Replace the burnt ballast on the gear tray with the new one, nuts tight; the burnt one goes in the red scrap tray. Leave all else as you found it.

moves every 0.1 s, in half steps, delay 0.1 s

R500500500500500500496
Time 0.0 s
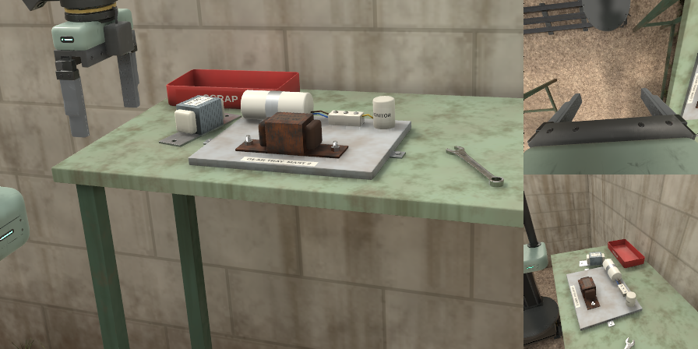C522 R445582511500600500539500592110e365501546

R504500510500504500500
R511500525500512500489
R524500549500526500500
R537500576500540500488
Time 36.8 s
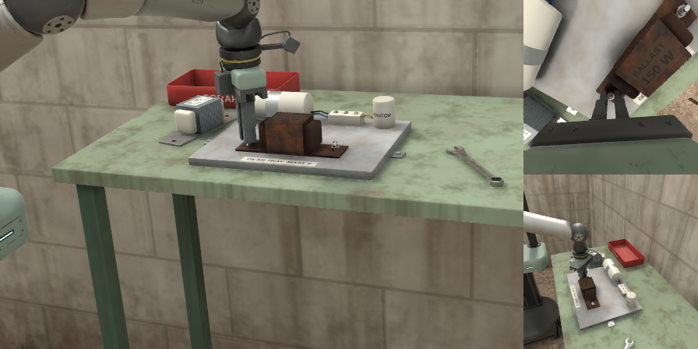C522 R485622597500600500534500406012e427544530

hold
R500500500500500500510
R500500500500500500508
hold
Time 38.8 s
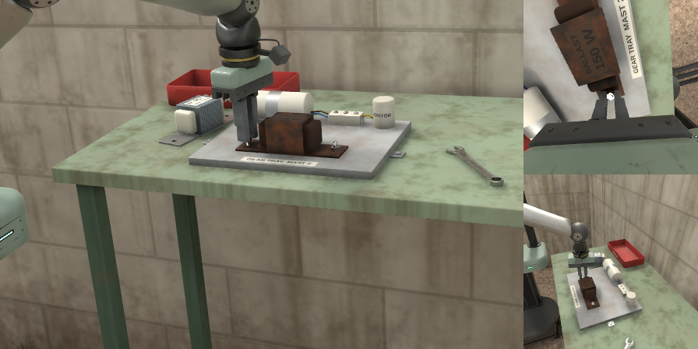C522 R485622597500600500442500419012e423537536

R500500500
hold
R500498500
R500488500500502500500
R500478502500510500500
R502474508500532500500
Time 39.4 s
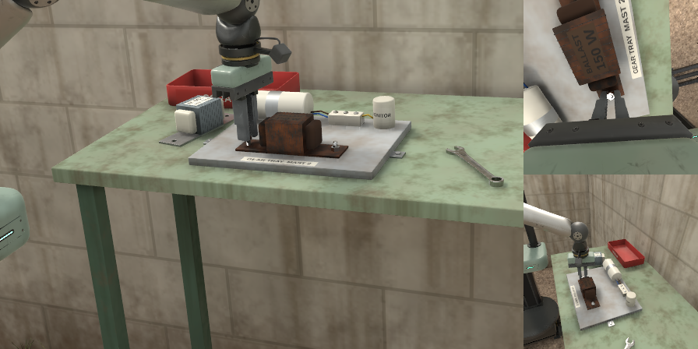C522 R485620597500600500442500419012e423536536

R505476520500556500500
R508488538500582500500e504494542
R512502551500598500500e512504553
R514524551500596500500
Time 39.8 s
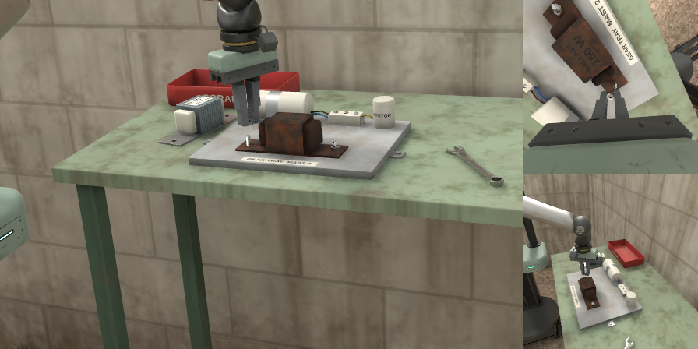C522 R486616601500600500414500449012e422534542

R510540545500584500500
R507540528500558500500
R503530512500530500500
R500516502500512500500
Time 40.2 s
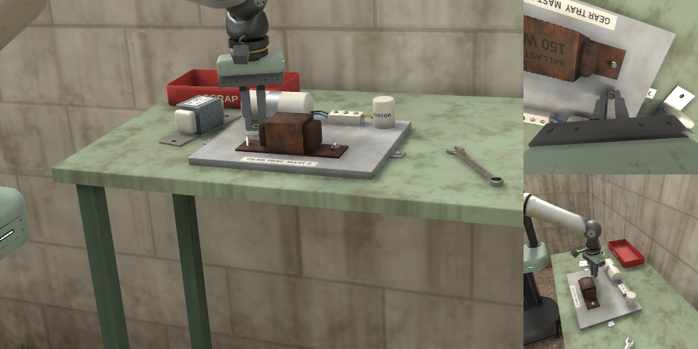C522 R489623611500600500400500509012e425537553

hold
hold
R500502500500500500510
R500502500500500500508
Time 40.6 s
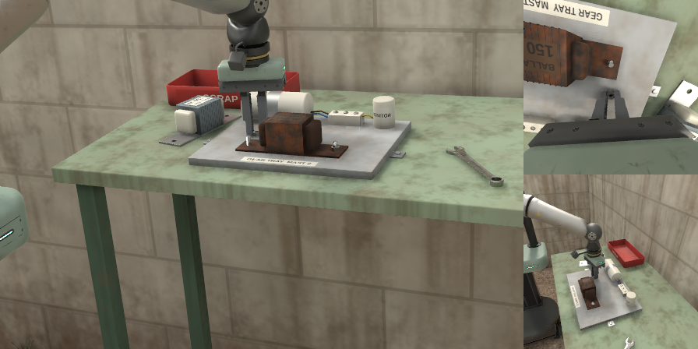C522 R489625611500600500401500514012e425537554

hold
hold
hold
hold
R500482500500510500500
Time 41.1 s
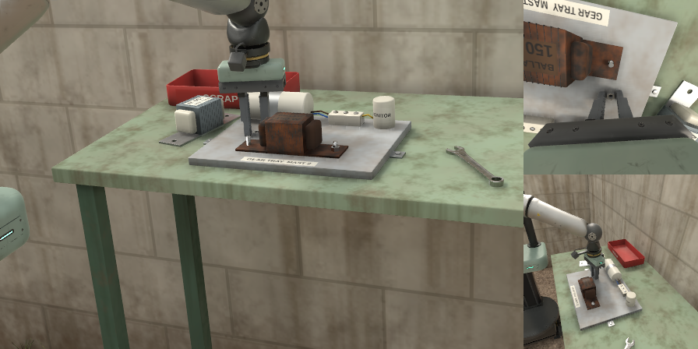C522 R489625611500600500401500514020e425537554

R500462500500524500500
R502438498500552500500
R506424494500580500500
R519436483500598500500
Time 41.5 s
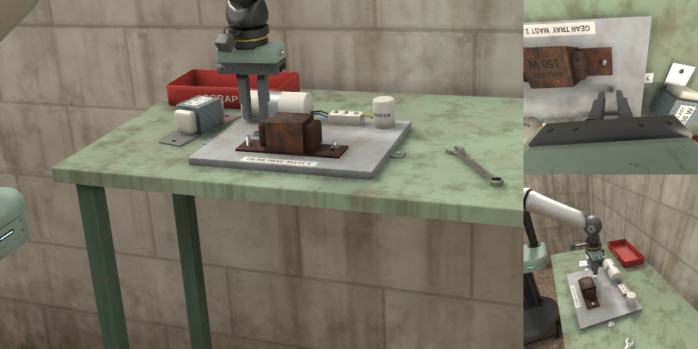C522 R489615611500600500410500543020e422534555

R533462469500606500500
R548484458500608500500
R556494451500608500500e518520503
R559502447500610500500
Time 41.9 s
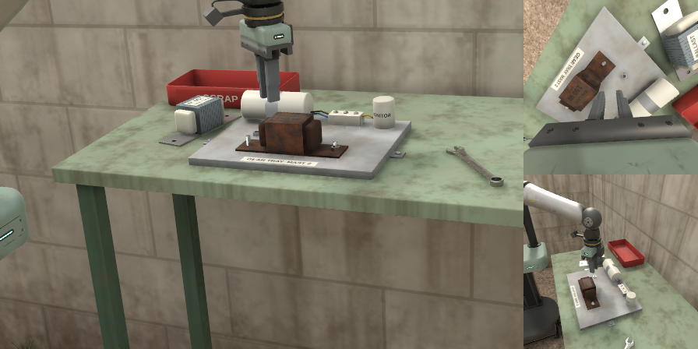C522 R497607603500600500469500595020e420531559

R559504445500610500500
R556500449500608500500
R558500449500608500500
R556500451500608500500
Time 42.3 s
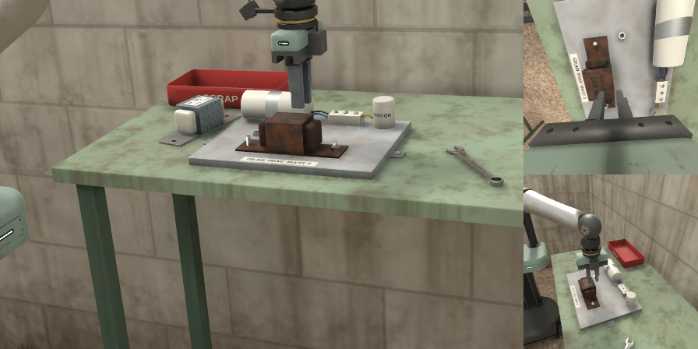C522 R510607591499600500551500586020e425538560

R552502454500610500500
R538504466500610500500
R523508479498606500500
R510528490498598498500
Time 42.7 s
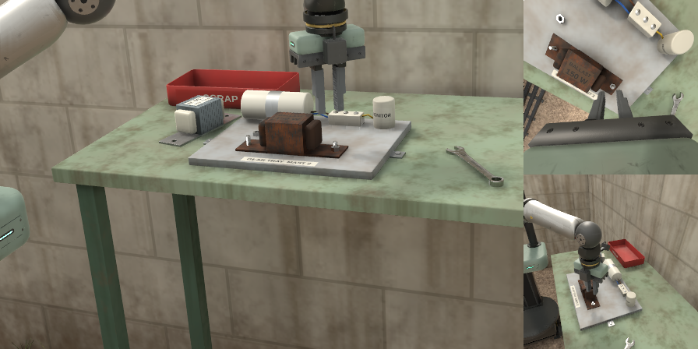C522 R520608582499600500598500518020e432548562

R504550498500586498500
R500548498500560500500
R500538500500532500500
R500522500500512500500
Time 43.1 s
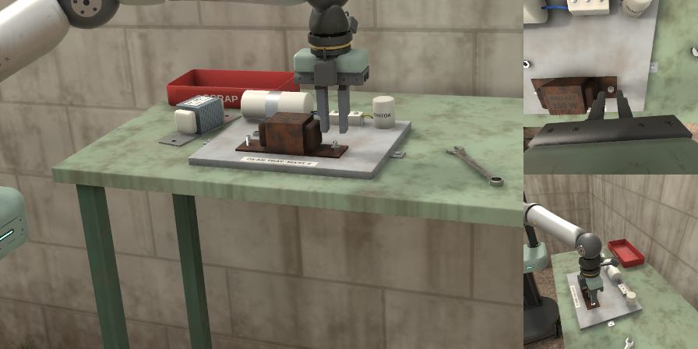C522 R521617581500600500593500463020e433550564

R500506500
hold
hold
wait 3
R500510500
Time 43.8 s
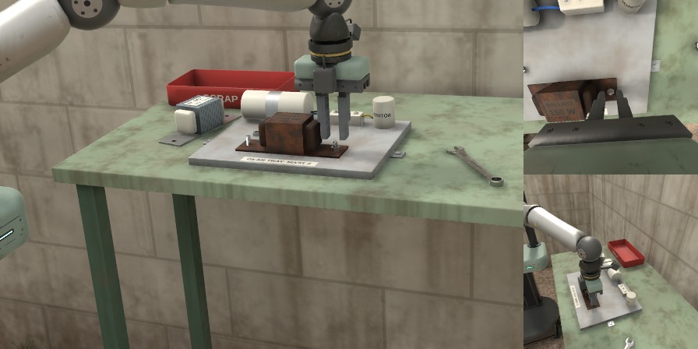C522 R521619581500600500592500461020e433551564

R500520502e500504492
R500522502
R500520498
R500512498
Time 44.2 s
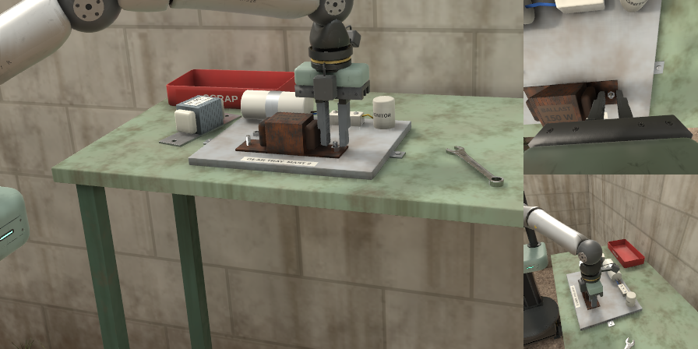C522 R521622582500600500592500461020e434552563

R500506498500502500480
hold
hold
hold
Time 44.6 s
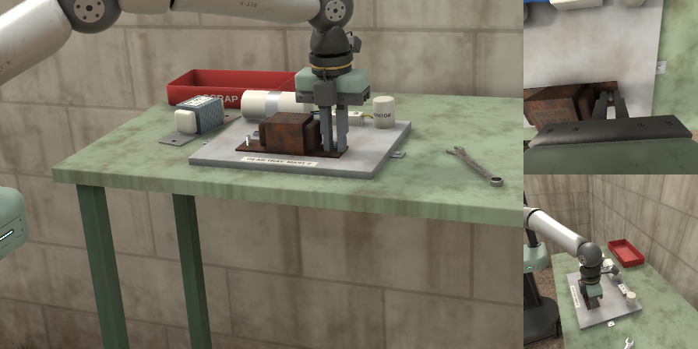C522 R521624581500600500592500460012e434552563

R500500502500492500500
R500500502500450500500
R500500500500406500500
R500500500500390500500
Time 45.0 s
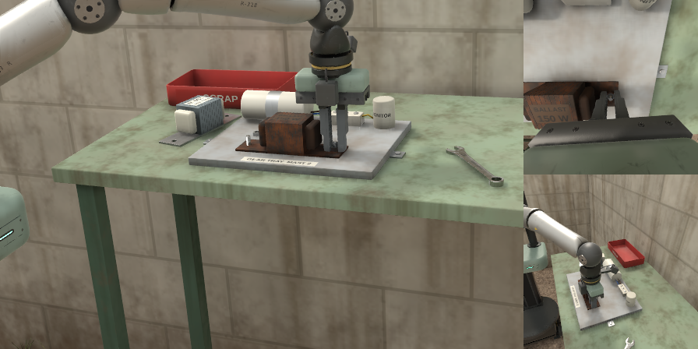C522 R521624581500600500597500476012e434552563

R500500500500386500500
R500500502500386500500
R500500502500386500500
R498500500500386500500
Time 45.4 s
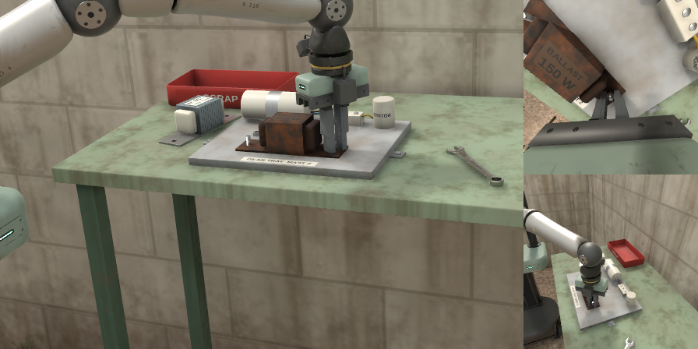C522 R521624581500600500581500559012e434552560

R498500500500386500500
R498500500500386502500
R498500500500386502500e507512480
R498500500500386502500
